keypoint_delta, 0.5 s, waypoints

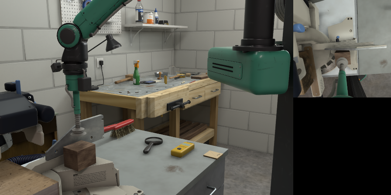R -197 265 787, 0 100 0, 58 0 81, 40. Camera 1272, 0 20 98, 100 1 0

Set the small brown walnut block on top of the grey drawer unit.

R501537504524501533477501468
